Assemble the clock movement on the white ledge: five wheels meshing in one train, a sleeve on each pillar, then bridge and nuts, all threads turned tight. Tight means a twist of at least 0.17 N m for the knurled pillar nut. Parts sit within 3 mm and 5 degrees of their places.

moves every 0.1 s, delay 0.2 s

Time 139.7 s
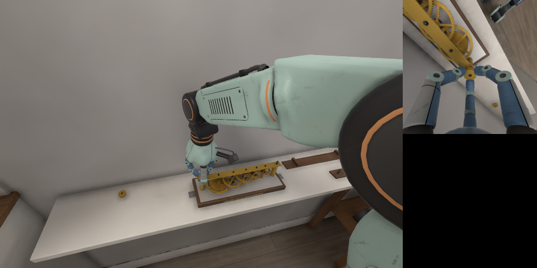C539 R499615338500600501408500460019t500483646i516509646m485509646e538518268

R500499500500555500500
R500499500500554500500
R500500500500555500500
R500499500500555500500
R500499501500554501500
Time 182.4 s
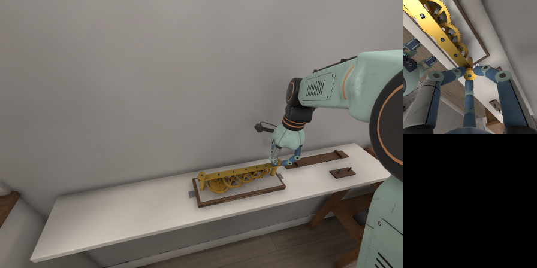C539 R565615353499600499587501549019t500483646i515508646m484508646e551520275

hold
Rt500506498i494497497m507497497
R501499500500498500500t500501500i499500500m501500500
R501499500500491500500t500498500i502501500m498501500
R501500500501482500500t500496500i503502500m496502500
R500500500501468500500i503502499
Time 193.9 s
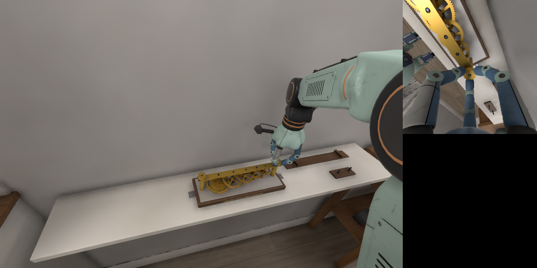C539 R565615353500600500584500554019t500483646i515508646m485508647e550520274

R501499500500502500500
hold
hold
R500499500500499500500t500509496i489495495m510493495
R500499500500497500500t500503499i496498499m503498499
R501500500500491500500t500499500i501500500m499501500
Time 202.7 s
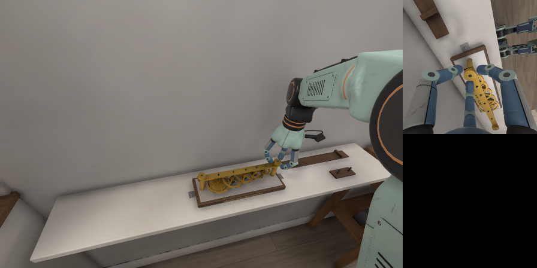C539 R565615353500600499440499420031t500476646i520512646m480511646e550520274

R499500500t500505500i497498500m504498500
R498500500500504500500
R499499500500522499500m504498500
R500499500500542499500t500505500i497498500m504498500
R500500500500552500500t500505500i497498500m504498500
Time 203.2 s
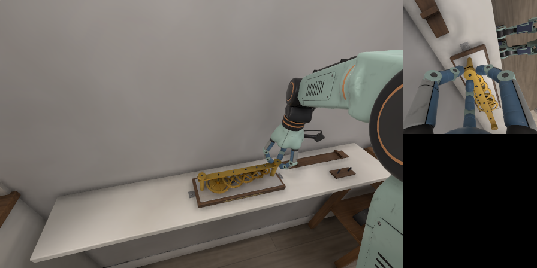C539 R565615353500600499430499428024t500481646i518510646m483510647e550520274

R500501500500552500500t500499500m501500500
R500501499500552500500t500503498i497499499m504498498
R499500499500553500500t500510495i489494494m511493493
R500500500500553499500t500518492i482491490m519488489
R500500500499552499500t500518491i480490488m520485487
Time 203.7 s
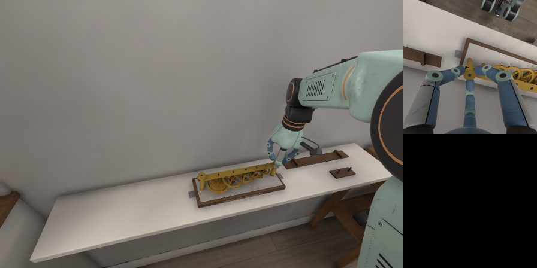C539 R565615353499600500402499518020t500482646i516509646m486510646e550520274

R500499500500546500500
R500499500500539500500m517483487
R500499500500536500500t500515493i483492491m513485490
R500499500500534500500t500513494i485494492m510485492
R500499499500534500500t500515493i482494491m512484491
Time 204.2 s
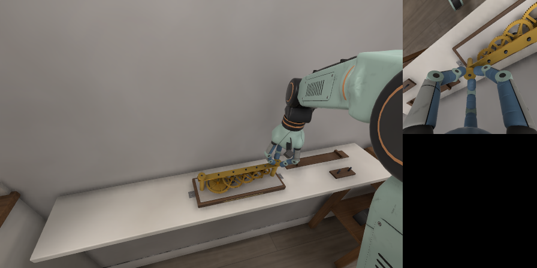C539 R565615353500600500447500585018t500483646i516507645m488511646e550520274

R499499499500533500500t500517492i480493489m514482489
R499499499500521500500t500517491i479493488m514480488
hold
Ri478495488m513478487
hold
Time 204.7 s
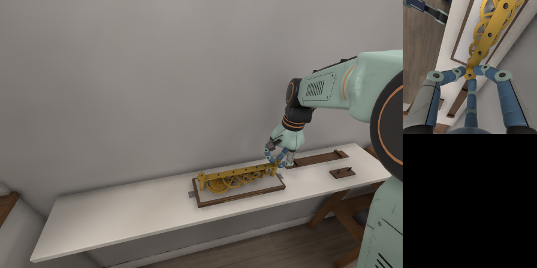C539 R565615353500600500488500599018t500483646i516506645m489512646e550520274

R500499500500503500500m512477487
R500499500500517500500
R499499500500532500500m511476487
R499499500500540500500i478496489m511475488
R499499499500541500500
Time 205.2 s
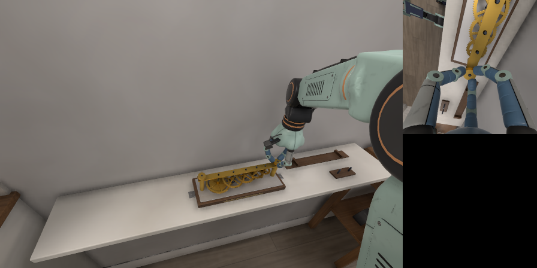C539 R565615353500600500512501599018t500483646i515506645m489512645e550520274

R499499499500542500500t501518491i479497490m510474488
R501499499500541499500t501519491i481499491m511472487
R502500497500541499500t501519490i483501492m511471486
R501500497500538500500t501518491i482504493
R500500499500525500500i479505491
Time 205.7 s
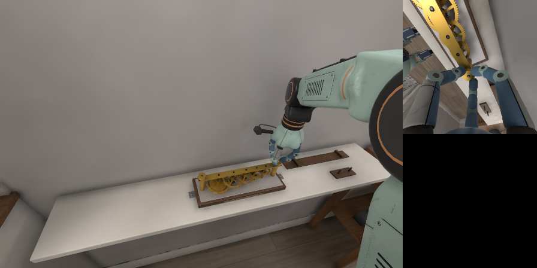C539 R565615353500600500577500564017t500483646i515502644m487512647e550520274

R500501500t501517491i477508491
R500502499499502500500t501517491i479508493m512473486
Rt500510495i489491493m516490490
Ri490488492m517489489
Ri489489492
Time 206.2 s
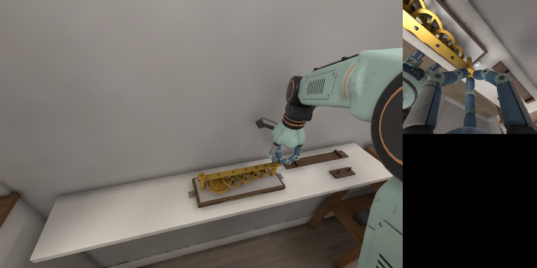C539 R565614353500600500589500545011t500488644i508511644m488508645e550520274

Rt500502498i496494496m508494494
Rt500487501i511503501m492503499
Rt500476502i522509503m480510501
Rt500473503i525510503m478511502
Rt500477503i519507503
Rt500492501i509502501m492504501
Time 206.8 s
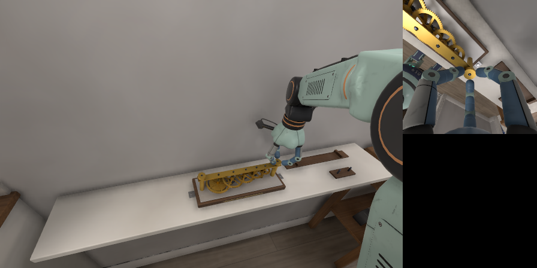C539 R565615353500600500589500545045t500468646i524517646m474515646e550520274

Rt500499500m498501500
Rt500503500
hold
R500498500
R500489500
R501478499
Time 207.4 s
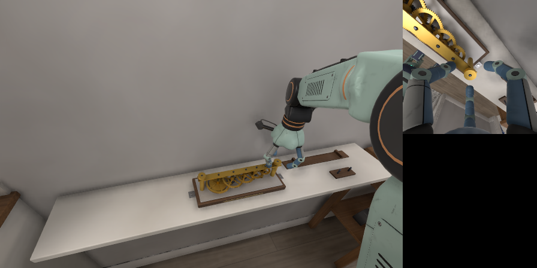C539 R564614353500600499589500545060t500462647i533519647m467519646e550520274

R502471491
R504469482
R506474472
R507481467500500500500
R507487471
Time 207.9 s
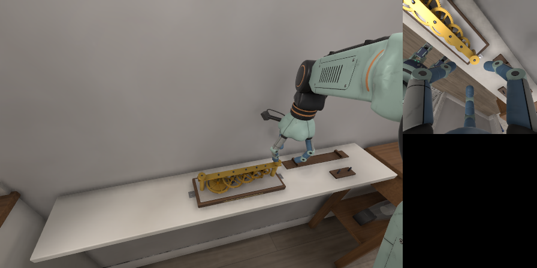C539 R566600346500600500589500545060t500462647i533519647m467519646e549516264

R505491478
R502495489
R500498496
hold
hold
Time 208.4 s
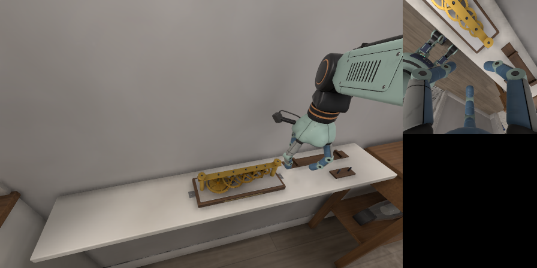C539 R568596336500600500589500545060t500462647i533519647m467519646e547514254

hold
hold
hold
hold
hold
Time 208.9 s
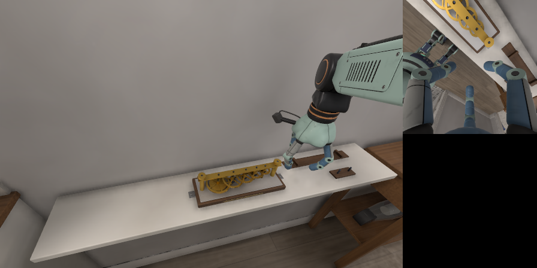C539 R568596336500600500589500545060t500462647i533519647m467519646e547514254

hold
hold
hold
hold
hold
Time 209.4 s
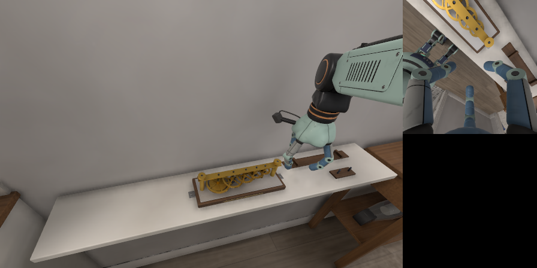C539 R568596336500600500589500545060t500462647i533519647m467519646e547514254

done
